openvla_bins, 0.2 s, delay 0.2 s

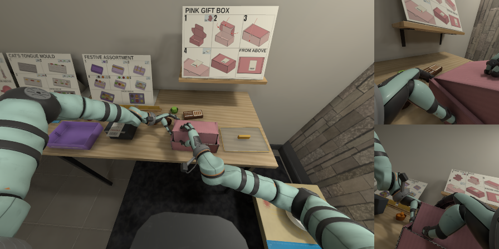R -21 46 543, -56 -2 83, 7 -100 3, 48, tips 15 12 105, 18 71 105, 4 74 105. L -62 11 644, 70 66 28, -42 69 -58, 80, tips 13 7 104, 18 -85 105, 4 -86 105. Base. Head 4 42. Camera 558, -1 -65 -76

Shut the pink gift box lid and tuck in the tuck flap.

127 133 128 99 126 131 153 128 128 128 128 128 128 128 128 128 128 128 128 128 128 128 250 128 128 128 128 128 128 128 128 128 128 128 128 128 128
